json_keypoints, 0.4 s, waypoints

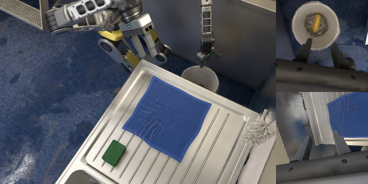R 353 -420 1289, 57 -34 -75, -78 6 -62, 50. L 449 103 536, 11 -8 -99, -35 -94 4, 46. Camera 621 -852 2026, -28 35 -89, 88 47 -8
{"right": {"points": [285.0, -379.0, 1379.0, 380.5, -422.1, 1311.0, 326.1, -418.2, 1267.7]}, "left": {"points": [435.7, 112.9, 654.5, 437.0, 72.0, 537.0, 460.1, 133.5, 534.3]}}

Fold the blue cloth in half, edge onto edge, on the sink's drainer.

{"right": {"points": [287.5, -422.0, 1318.5, 373.4, -458.7, 1235.4, 313.5, -453.3, 1200.3]}, "left": {"points": [428.1, 103.7, 802.8, 423.4, 49.8, 690.3, 459.3, 107.9, 682.0]}}
